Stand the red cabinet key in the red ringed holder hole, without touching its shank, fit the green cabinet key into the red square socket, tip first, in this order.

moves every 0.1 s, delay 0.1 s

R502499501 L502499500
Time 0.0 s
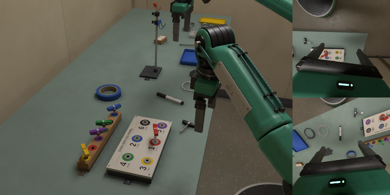C532 R534608544500600500456500410110e602567605 L539621424499600500457500410110e578606349

hold
R501499500 L501500501
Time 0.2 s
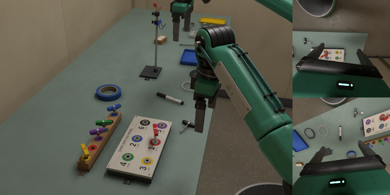C532 R534608544501600500456500410110e602567605 L539621424499600500457500410110e578606349

L500501501501501500500
L498503502501502499500
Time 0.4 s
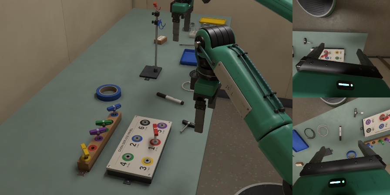C532 R534608544501600500456500410110e602567605 L539621424500600501457501410110e578606349

L497504502502502499500
L497506503503503499500e498507502
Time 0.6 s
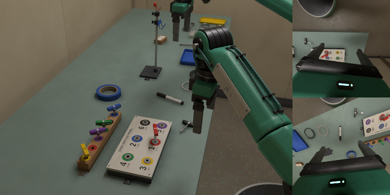C532 R533608544501600500456500410110e602567605 L537622425501600502455502411110e578606349

L496507504503504499500e496510503
L494508506503505499500e495508503
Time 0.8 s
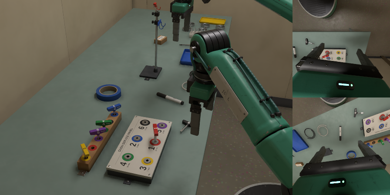C532 R534608544501600500456500410110e602567605 L536624425502600504453505412110e577609350

L493510507504505499500e495508504
L493512509504506499500e495512503
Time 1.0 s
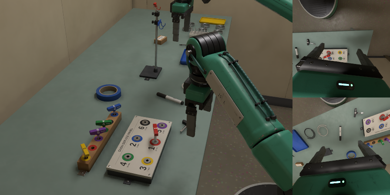C532 R533608544501600500456500410110e602567605 L534626427503600507450508414110e576611351

L492513510504507499500e493512505
L491513512505508499500e492511506
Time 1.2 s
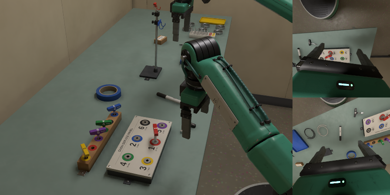C532 R533608544501600500456500410110e602567605 L532629429504599510445511417110e574614352

L491514514505509499500e490512508
L490514517504510499500e486512511
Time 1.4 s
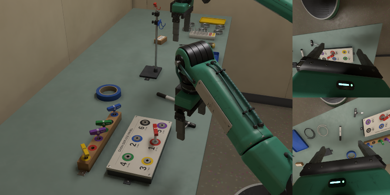C532 R534608544501600500456500410110e602567605 L530632432506599513440514421110e572616353

L490514520504511499500e485512511
L490514522504512500500e483511514
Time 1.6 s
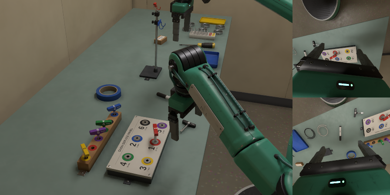C532 R533608544500600500456500410110e602567605 L527636436509598515434517427110e569618356

L490514523503512501500e482510515
L489513524503513501500e481506516
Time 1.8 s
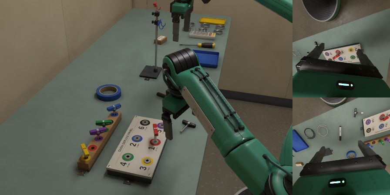C532 R533608544501600500456500410110e602567605 L525639441510598517427519434110e565620359

L489512525502513501500e481504515
L490511525501513502500e480501517
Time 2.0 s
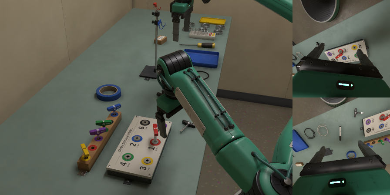C532 R533608544501600500456500410110e602567605 L522642446511598517421519442110e561621362

L491510526501513503500e480499518
L491509525500513503500e480496518
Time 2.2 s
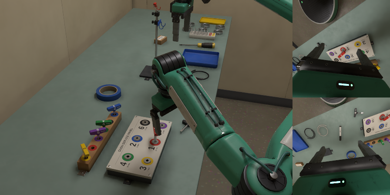C532 R533608544501600500456500410110e602567605 L520645452511598517415518450110e557621366

L491507523499513503500e481493517
L491506521499513504500e482492518
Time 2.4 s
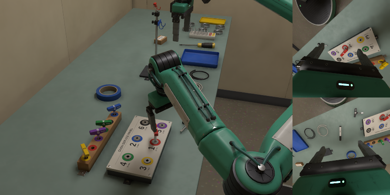C532 R533608544501600500456500410110e602567605 L517646457511598515410516459110e553619370

L491506519498513504500e483489517
L492505518497512504500e484488516
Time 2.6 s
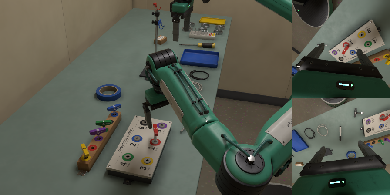C532 R533608544501600500456500410110e602567605 L515648461509599512406513468110e549617373

L491503515497510504500e486486514
L492502513497509504500e488487513
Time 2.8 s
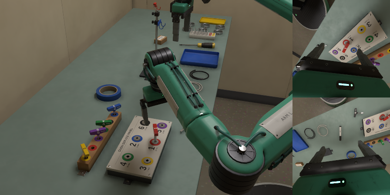C532 R533608544501600500456500410110e602567605 L513649464508599509404510475110e546614376

L492501510497509504500e490487511
L493501508497508504500e491487511
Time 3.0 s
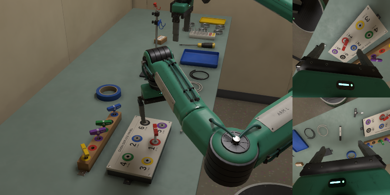C532 R533608544501600500456500410110e602567605 L511650467505600506402506482110e544611379

L494500506497507504500e492490511
L495500505497506503500e493489509
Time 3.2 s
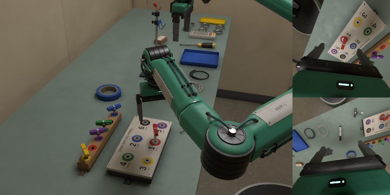C532 R533608544501600500456500410110e602567605 L509650468503600503401503487110e543608381

L496500504497504502500e494491508
L496499503498503502500e495492507
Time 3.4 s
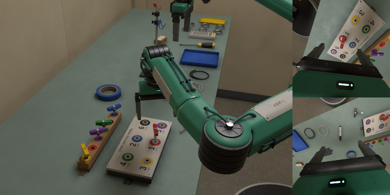C532 R534608544501600500456500410110e602567605 L508650469501600501401501490110e541606382

L498498502
L500499501499501501500
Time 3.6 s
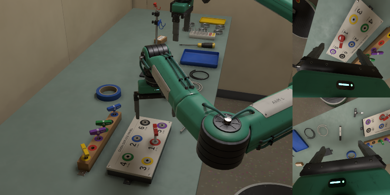C532 R533608544501600500456500410110e602567605 L507650469500600500400500492110e541605383

hold
hold
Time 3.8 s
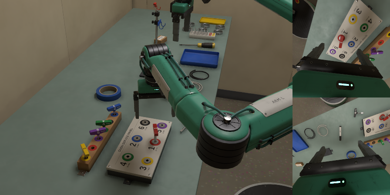C532 R534608544501600500456500410110e602567605 L507650469500600500400500492110e541605383

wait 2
L502498500
L503497501
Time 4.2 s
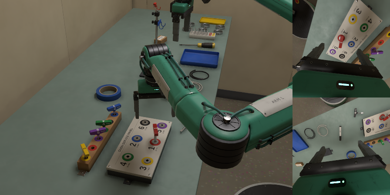C532 R533608544501600500456500410110e602567605 L507650469500600500400500492110e541605383

hold
hold
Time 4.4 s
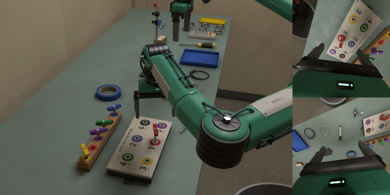C532 R534608544501600500456500410110e602567605 L507650469500600500400500492110e541604383

L501500500500500500482
L501502500
L501505500500500500460
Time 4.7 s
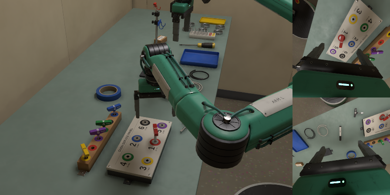C532 R533608544501600500456500410110e602567605 L507650469500600500400500492110e541605383

L502510500500500500460
L502514500501500500460
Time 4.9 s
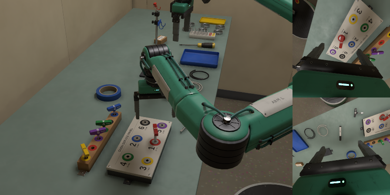C532 R533608544501600500456500410110e602567605 L507652469500600500400500492110e541605383

L501512500501500500460
L501508500500500500460
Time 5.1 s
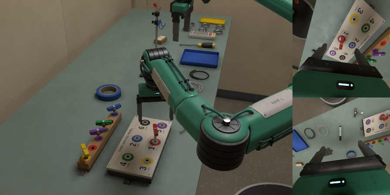C532 R533608544501600500456500410110e602567605 L507655469500600500400501492072e541607382

L501504501500500501463
hold
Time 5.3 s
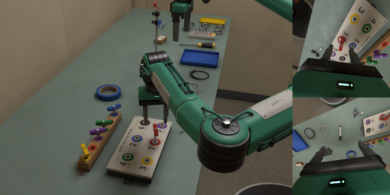C532 R533608544501600500456500410110e602567605 L507657469500600500400501492033e541607382

L501500500
hold
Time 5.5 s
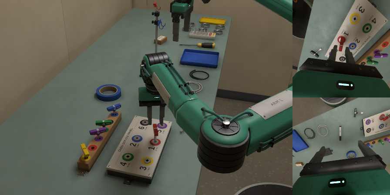C532 R533608544501600500456500410110e602567605 L507657469500600501400500492027e541607382

hold
hold
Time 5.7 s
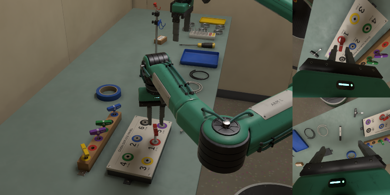C532 R533608544501600500456500410110e602567605 L507658469500600501400500492027e541607382

L502502500
L502507500500500500496
L501513499
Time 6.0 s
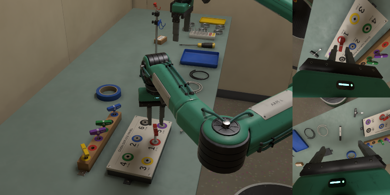C532 R534608544501600500456500410110e602567605 L507658469500600501400500492027e541608382

L501517499500500500494
L501515500
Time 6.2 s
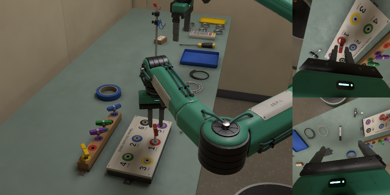C532 R534608544501600500456500410110e602567605 L507662469500600501400500492020e542609382

L501510500
L502504501
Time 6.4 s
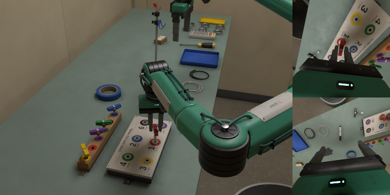C532 R533608544501600500456500410110e602567605 L507665469500600500400500492020e542610382

hold
hold
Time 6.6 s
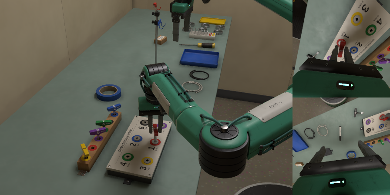C532 R533608544501600500456500410110e602567605 L507666469500600501400500492020e542610382

L501499500500500501480
hold
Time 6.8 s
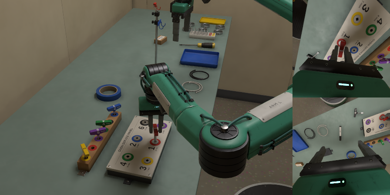C532 R534608544501600500456500410110e602567605 L507666469500600501400500492020e542610382

hold
hold
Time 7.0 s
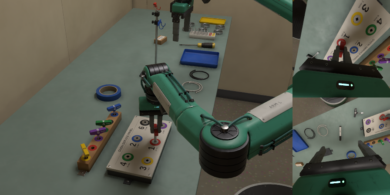C532 R533608544501600500456500410110e602567605 L507666469499600501400499492012e542610382

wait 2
L501496500
L501493500
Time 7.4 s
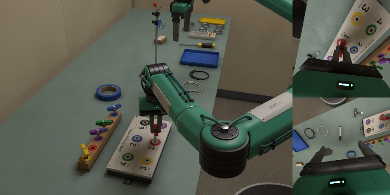C532 R533608544501600500456500410110e602567605 L507666469499600501400499492012e542610382

L501488501
L500484500499499500500
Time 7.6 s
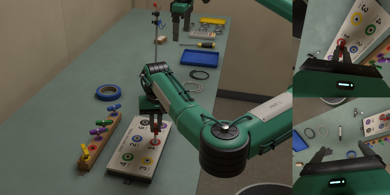C532 R533608544501600500456500410110e602567605 L507664469500600501400500492012e542610382

L495482500499494500500e497491503
L488483499500489500500
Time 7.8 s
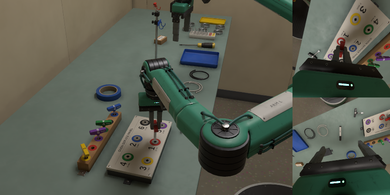C532 R534608544501600500456500410110e602567605 L506660468500600500401500488012e541608382

L477486497500486500500
L468492496500484500500
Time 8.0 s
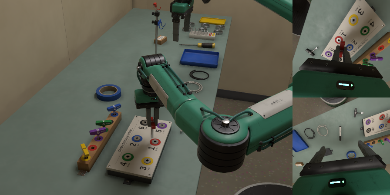C532 R534608544500600500456500410110e602567605 L501657468500600500402500478012e541607383

L462496495500483501500
L460498494500482501500
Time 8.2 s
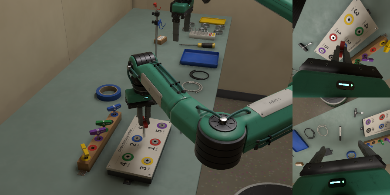C532 R533608544501600500456500410110e602567605 L493656467500600500406500466012e539607386

L460499494500482501500
L460499495500483501500
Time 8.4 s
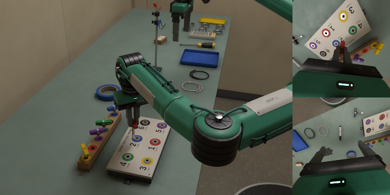C532 R533608544501600500456500410110e602567605 L484656465500600500412500453012e537607389

L460498495500483501500
L460498495500483501500e488496523
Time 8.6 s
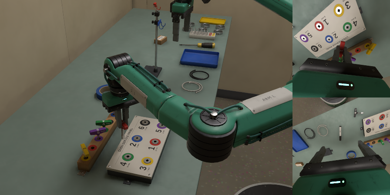C532 R533608544500600500456500410110e602567605 L475656464500600501418501443012e535607392

L460499495500483501500
L461499495499483501500
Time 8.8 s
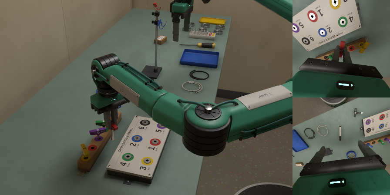C532 R533608544500600500456500410110e602567605 L466656463500600501426501433012e533606397

L466502495499484501500
L473504496500487501500
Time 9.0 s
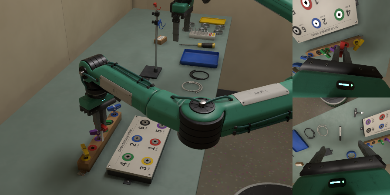C532 R533608544501600500456500410110e602567605 L458657461501600500435501424012e531606403

L484506498500491501500
L493506499500495501500
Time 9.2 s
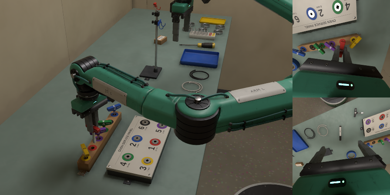C532 R533608544501600500456500410110e602567605 L454659461500600501441501419012e530607406

L498504500
L500502501
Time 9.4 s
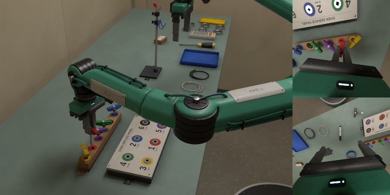C532 R533608544501600500456500410110e602567605 L453660460500600501442500418012e530607406

L502500501
hold
